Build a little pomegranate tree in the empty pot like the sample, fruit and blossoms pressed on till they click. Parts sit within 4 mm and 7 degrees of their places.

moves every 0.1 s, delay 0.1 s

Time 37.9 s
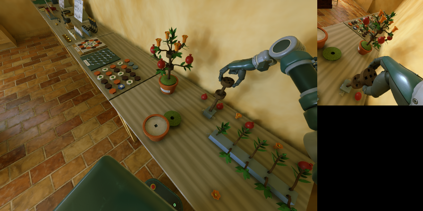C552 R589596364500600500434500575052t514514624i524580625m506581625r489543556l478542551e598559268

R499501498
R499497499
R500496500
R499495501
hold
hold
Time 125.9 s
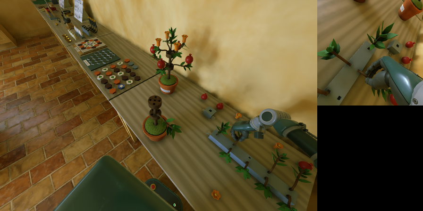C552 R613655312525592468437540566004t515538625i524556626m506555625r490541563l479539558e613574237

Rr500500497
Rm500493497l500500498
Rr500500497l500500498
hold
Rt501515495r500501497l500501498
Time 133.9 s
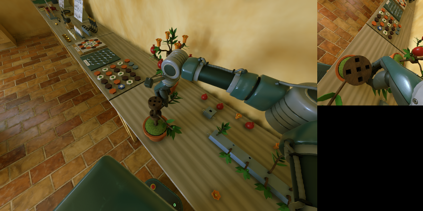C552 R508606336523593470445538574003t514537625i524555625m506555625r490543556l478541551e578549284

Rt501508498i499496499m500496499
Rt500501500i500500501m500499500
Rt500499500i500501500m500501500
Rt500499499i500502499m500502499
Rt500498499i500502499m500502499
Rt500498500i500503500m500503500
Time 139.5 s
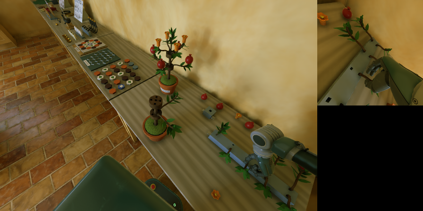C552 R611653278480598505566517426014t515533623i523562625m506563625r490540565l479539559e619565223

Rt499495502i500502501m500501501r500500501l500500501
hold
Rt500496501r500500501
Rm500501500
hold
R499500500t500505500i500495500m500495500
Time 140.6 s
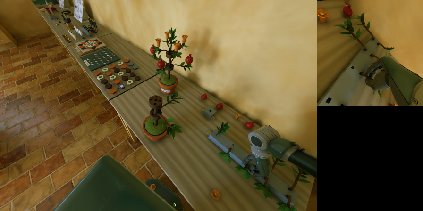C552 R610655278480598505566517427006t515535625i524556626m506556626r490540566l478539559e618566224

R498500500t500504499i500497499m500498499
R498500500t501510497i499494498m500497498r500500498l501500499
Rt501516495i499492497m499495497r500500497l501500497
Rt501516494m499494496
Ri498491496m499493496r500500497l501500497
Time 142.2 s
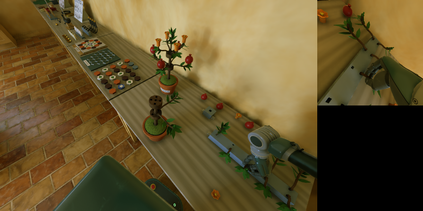C552 R610655279481598505566517426003t515537624i524555626m506554625r490542557l478541552e618566224

R498496500
R498491500
R498486500
R498482500
R499482500
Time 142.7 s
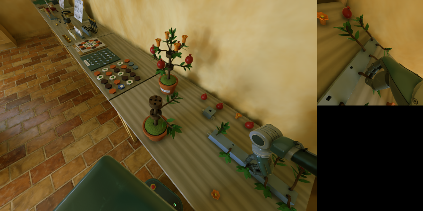C552 R610652279481598505566517426003t515537624i524555626m506554625r490542556l478542551e619565223

R499488500
hold
hold
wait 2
R493489502
R486479505500498500500
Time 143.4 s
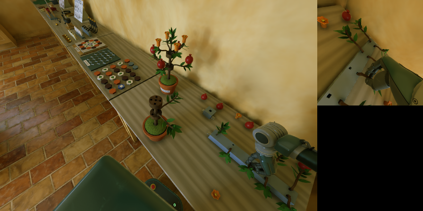C552 R610648279480598505566517427003t515537624i524554626m506555626r490542556l478542551e619563222

R474472512500492500500e500487511
R464471516500485500500
R459470519500479500500
R460471519499475500500
R461472518499473500500
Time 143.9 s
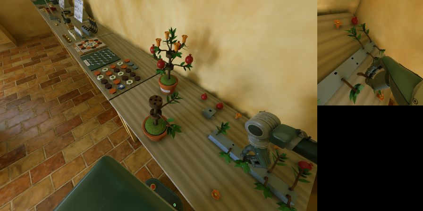C552 R597635285480598502578517440003t515537624i524554626m506555626r490542556l478542551e618558229

R461472518500473500500
R461472518500473500500e492483527
R461472518500473500500e489476529
R461472518499473500500e486469531
R460472518499473500500e486473528
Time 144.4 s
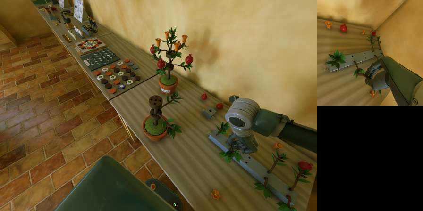C552 R578621294482598492597517482003t515537624i524554626m506555626r490542556l478542551e614550243

R460472518499473500500e484478527
R461473517500473500500t503516495i498491497r500501500e484474523
R461472517500473500500e481468522
R460472518500473500500e480471521
R459472518500473500500e481479519
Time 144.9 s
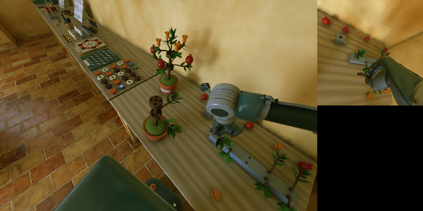C552 R559607302488598484595516528003t515536625i524554626m506555626r490543556l478542551e606536256

R460472518500473500500e482483517
R461472518500473500500e482483515
R460472517500473500500
R460472517500473500500
R460472517500473500500
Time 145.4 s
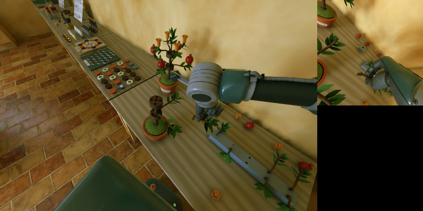C552 R542595310497598480574516565003t515536625i525554626m506555626r490543556l478542551e595526266

R461472517500473500500
R460472517500473500500
R459472517500475500500
R459473518500478500500e476489513
R461479517500484500500
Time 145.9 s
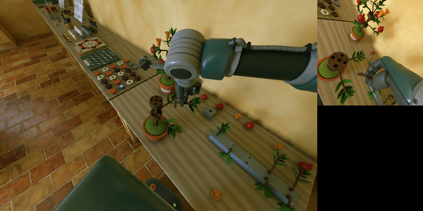C552 R521579320508598480533516593003t515536625i525554626m506555626r490543556l478542551e585521273

R465487515501491500500i497490496
R477501509
R489512504500499500500
R498512500
hold
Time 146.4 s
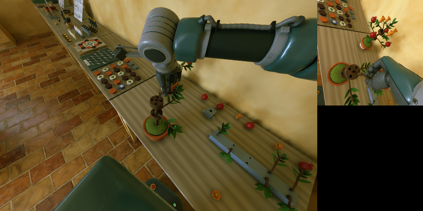C552 R508575326511598482518516597003t515536625i524554626m506555626r490543556l478542551e575519278

hold
hold
hold
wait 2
R500501499
hold
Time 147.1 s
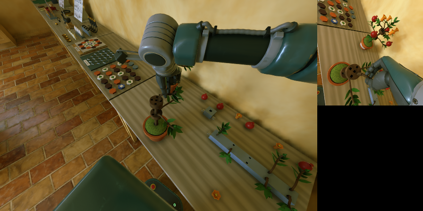C552 R508577326511598482518516597003t515536625i524554626m506555626r490543556l478542551e575520279

hold
hold
R501501501500501500500
R503502502499501500500
R503502502499501500500
hold
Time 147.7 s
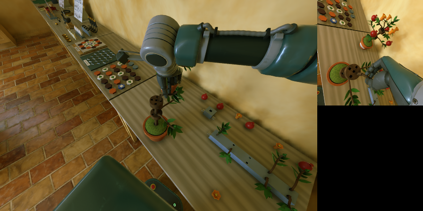C552 R509577327511598481519517597003t515536625i524554626m506555626r490543556l478542551e576520279

hold
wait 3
R498500499
R498501499
R498502499
R499503499
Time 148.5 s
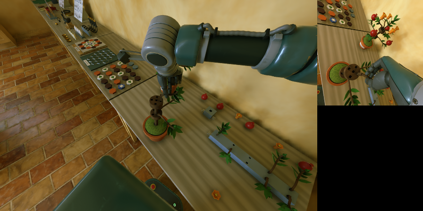C552 R509578327510598481519517597003t515536625i524554626m506555626r490543556l478542551e576520279

R499503499
R499504499
R499504499
R499503499
hold
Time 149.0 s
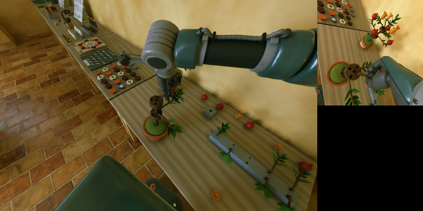C552 R509580327510598480519517597003t515536625i524554626m506555626r490543556l478542551e576521279

hold
hold
R499502499
R499505499
R499507499
R499508500
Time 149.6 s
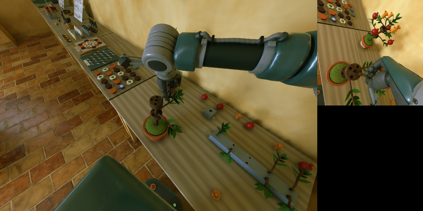C552 R509581327510598481519517597003t515536625i524554626m506555626r490543556l478542551e576522279

R499507499
R499505499
hold
hold
hold
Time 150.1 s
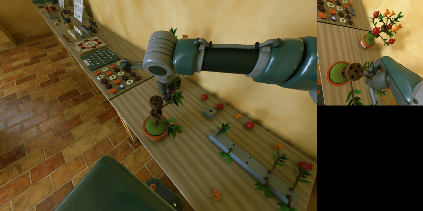C552 R509584327510598480519517597003t515536625i524554626m506555626r490543556l478542551e576523280

Rt502513495i498493497m500495497
Rt501505499i499497499m500498499
Rt500499500i500501500m500501500
Rt500499500i500501500
Rt500499500i500502500m500502500
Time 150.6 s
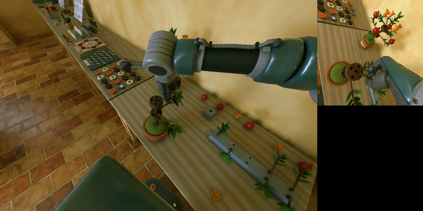C552 R509584327510598480519517597006t515535625i524555626m506556626r490543556l478542551e576523280

Rt500498500i500502500m500502500
Rt500495500i500506500m500505500r500500501l500500501
Rt500491500i500511500m500510500r500498503l501498503
Rt500487500i500515500m500514500r500497504l501497504
Rt500484500i500516500m500517500r500498507l500499503
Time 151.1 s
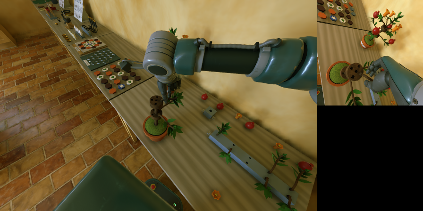C552 R509584327510598481519517597022t515528625i524564626m506564626r490542558l478541553e576523280

Rt500483499i500517499m500517499l500500502
Rt500485499i500515499m500515499r500500504l500500502
Rt500491500m500510500r500500502
Rr500500502l500500502
hold
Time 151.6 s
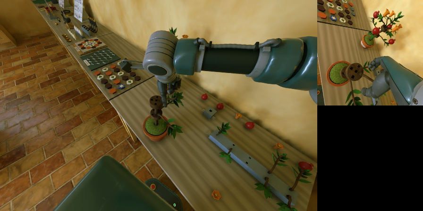C552 R509584327510598481519517597066t515506625i524587625m507587625r490540565l478540557e576523280

Rl501500502
R499499499
R501489501
R505479504l500499501
R525478504500501500500e518491485
R547487502500503500500e533496476
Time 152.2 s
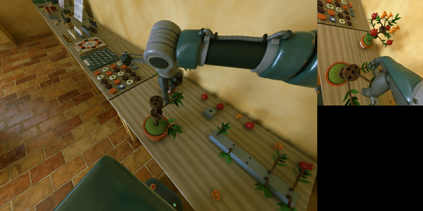C552 R511578328510598481519517597066t515506625i524587625m507588626r490540566l479539559e577522279

R563494500501506500500
R567497499501508501500
R567498499502510501500
R565498500502511500500
R564499500502511500500e530506465
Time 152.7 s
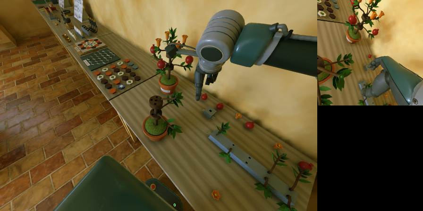C552 R542576328507598482531516594066t515506625i524587625m507588626r490540566l478539559e595523264

R564499500502512500500
R564498500502512500500
R564498500502512500500
R565499500502512500500
R565499500502512499500e514506474
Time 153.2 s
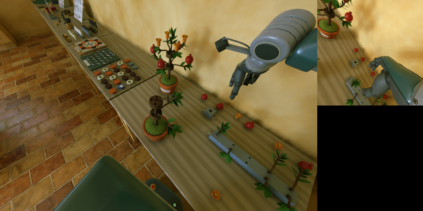C552 R575575329502599484549513586066t515506625i524587625m507588626r490540566l478539559e608527248

R564498500502512499500
R563497500502512499500
R564498500502512500500
R564499500502512500500e506507487
R565499500502512499500e504505491
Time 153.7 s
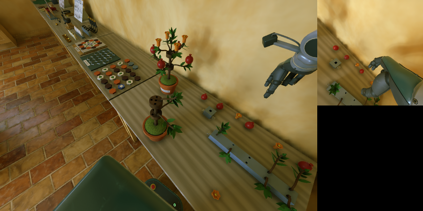C552 R605575329499599486565511575066t515506625i524587625m507588626r490540566l478539559e614531237

R564499499502512498500e503506494
R563503496503512498500e503507496
R562509492503512499500e503508496
R560516487502512499500
R557522483502512499500
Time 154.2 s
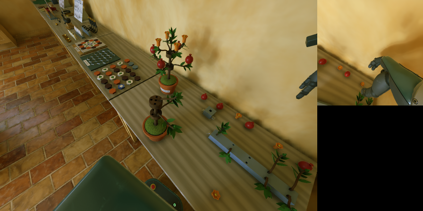C552 R638577328497599490579508561066t515506625i524587625m507588626r490540566l478539559e615534234

R551530478502512498500
R545536474502512498500
R538541469502513498500e506517484
R532544467502512499500
R526547465502512499500
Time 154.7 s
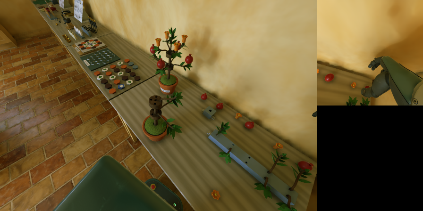C552 R666595315497600494591505540066t515506625i524587625m507588626r490540566l478539559e618542228

R524549465502512498500
R522549465502512498500
R522549465502512499500
R522549464502512499500e501518490
R522549464502512498500
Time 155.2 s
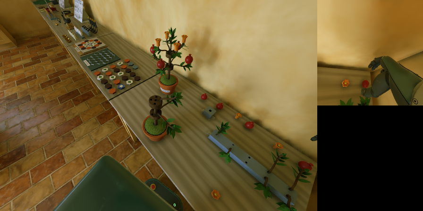C552 R677617299498600498597502523066t515506625i524587625m507588626r490540566l478539559e620552219

R522549464501510498500
R522549465501508499500
R519545470501505499500
R514540477
R507532486500501499500
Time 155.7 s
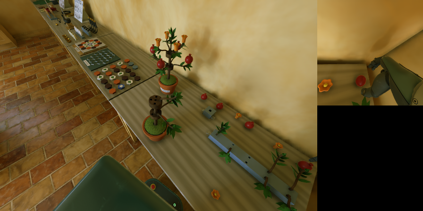C552 R689642282499600500600501507066t515506625i524587625m507588626r490540566l478539559e619562216

R502524493e497512511
R499513499
hold
hold
R498498499
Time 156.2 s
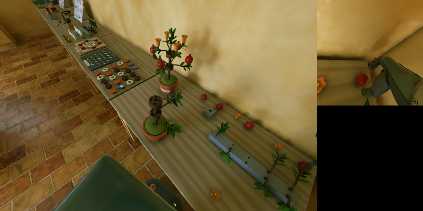C552 R692654279500600500600500506066t515506625i524587625m507588626r490540566l478539559e618567219

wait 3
R497498500
hold
R497498499
R498498499
hold
hold
R498509501
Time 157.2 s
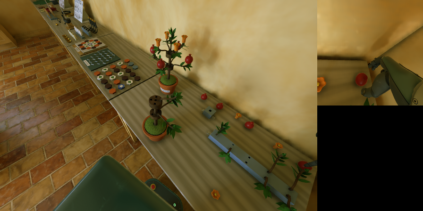C552 R691653279500600500600500506066t515506625i524587625m507588626r490540566l478539559e618567219

R498519502
R498524502
R498521500
R498515499
R498509499
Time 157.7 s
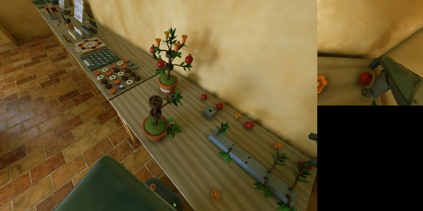C552 R691661279500600500600500506066t515506625i524587625m507588626r490540566l478539559e617572223

R498503500
R498500500
hold
hold
Rt500503500i500494501m500495500
hold
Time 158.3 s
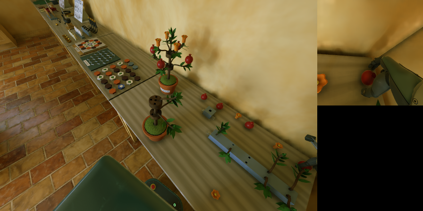C552 R692664279500600500600500506066t515506625i524587625m507587626r490540566l478539559e616575225

Ri500495500m500495500
Rt500503500i500496500m500495500
Ri500495500m500495500
Rt500503500i500495500m500495500
Rt500503500i500494500m500494500
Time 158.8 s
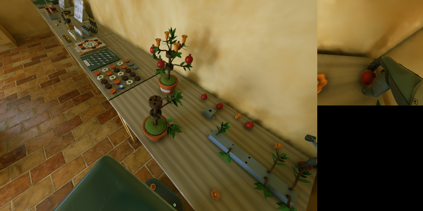C552 R692664279500600500600500506053t515510625i524578626m506579626r490540566l478539559e616574225

Rt500504500i500494500m500494500
Rt500504500i500494500m500494500
Rt500504500i500494500m500494500
Rt500501499i500498499m500499499
Rt501510499i499496499m500497499r500500499l501500499
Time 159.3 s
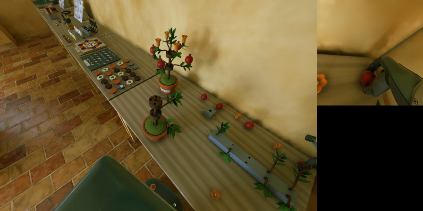C552 R692664279500600500600500506044t515513625i524571626m506571626r490540566l478539559e616574225

Rt501518497i499493498m500494497r500500497l501500497
Rt502522496i499490498m499491497
R498498499r500500497l501500497
R498497499t502521496i499488497m500489497r500500497l501501497
R498492499m500489497r500500497
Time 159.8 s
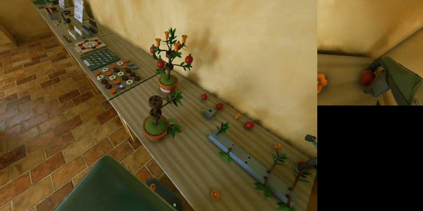C552 R692664279500600500600500506041t515515624i524571625m506571625r490540563l479539556e616574224

R497484500r500500497l500500498
R498483500r500500497l500500498
R497489499
R498496499
Rr500501498l500501499
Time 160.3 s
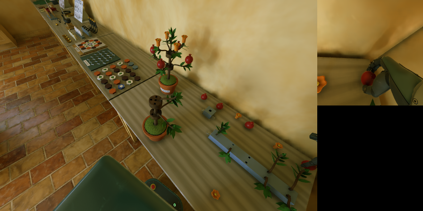C552 R692659279500600500600500506041t515515624i524570625m506571625r490540559l479540553e617571222

hold
R497498500
R492490505r500501499l500501499
R486481511500498500500
R475475523500494500500e504484498
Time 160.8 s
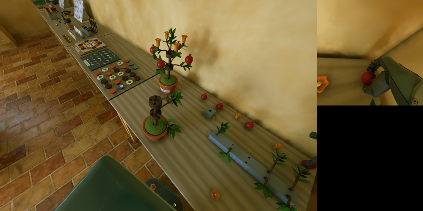C552 R690657281500600500600500506041t515515624i524570625m506571625r490541557l478541551e617571221

R466474532500490500500r499502499e503483499
R461474538500484500500e503485502
R461475537499479500500
R463476535499476500500
R464478534500474500500
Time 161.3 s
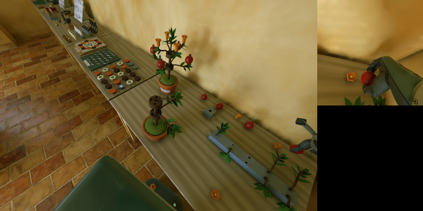C552 R674645297501600499595500531041t515515624i524570625m506571625r490543556l478542551e619562219

R465478534500473500500
R465477534500473500500
R465477535500473500500e500490511
R465477534500473500500e499489511
R465477534500473500500e499492515
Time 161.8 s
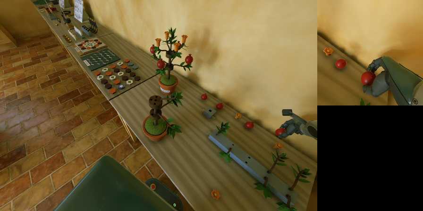C552 R657634315501600499571500571041t515515624i524570625m506571625r490543556l478542551e619558221

R465477534500473500500e498495517
R465478533500473500500e497496518
R465476534500473500500
R465478533500473500500
R464478533500473499500
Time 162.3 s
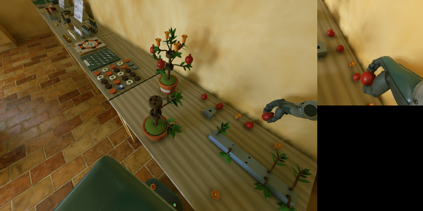C552 R640623332501600499531500595041t515515624i524570625m506571625r490543556l478542551e618554229

R463478531500473499500
R461478529500473499500
R459477524500473500500e491500527
R456477520500472500500e490498523
R454477514501472499500e492497521
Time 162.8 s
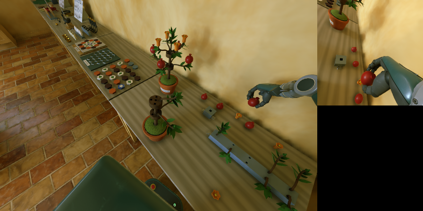C552 R624613345502600500489500599041t515515624i524570625m506571625r490543556l478542551e615554241

R451478508501473500500
R450480500500473500500
R451479494500473500500
R451483488500473499500
R451485483500473500500
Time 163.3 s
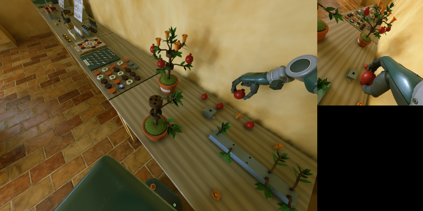C552 R600602348502600502444500583041t515515624i524570625m506571625r490543556l478542551e612552248

R452487478500473500500e500497500
R454488475500473500500
R455488474500474500500
R455489473500474500500
R454488473500473500500e498499506
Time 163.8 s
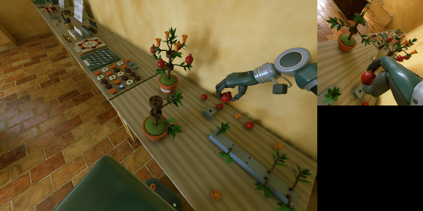C552 R575595337502600504410500544041t515515624i524570625m506571625r490543556l478542551e612552248

R454488473500473500500e496498508
R454488474500473500500e495497511
R454489473499473500500
R455489473499473500500
R455489473500473500500
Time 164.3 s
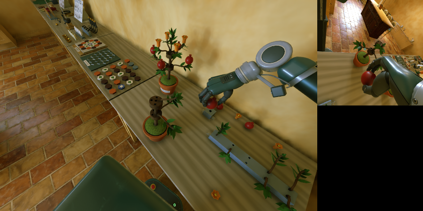C552 R553590323500600505400500498041t515515624i524570625m506571625r490543556l478542551e610551252

R454488473500474501500
R453488472500475501500
R451487471500478500500
R450488471500482500500e485486519
R454494473499489500500
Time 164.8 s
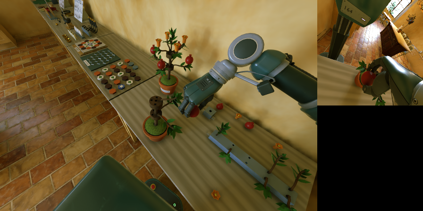C552 R530584309498600505410500457041t515515624i524570625m506571625r490543556l478542551e604551261

R462502477499494500500
R476511486
R488516494
R496513498
hold
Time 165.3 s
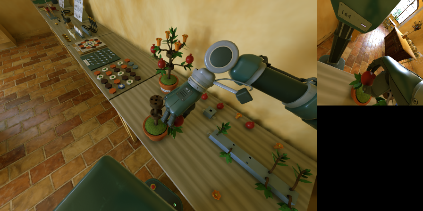C552 R517585302498600504414500450041t515515624i524570625m506571625r490543556l478542551e600549267

hold
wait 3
R499501500
hold
R499501500
hold
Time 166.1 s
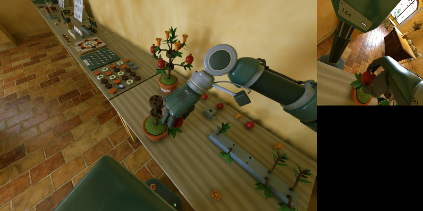C552 R517587302497600504414500450041t515515624i524570625m506571625r490543556l478542551e600550266

hold
R498502499
R498503499
R498504499
R498504500
R498505500
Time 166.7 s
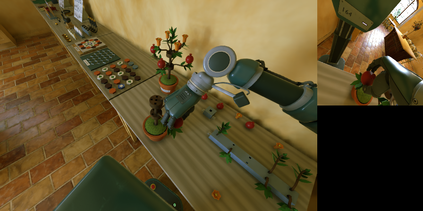C552 R517588302497600504414500450041t515515624i524570625m506571625r490543556l478542551e600550266

R498505500
R498505499
R498505499t501522496i498488497m500490497
hold
hold
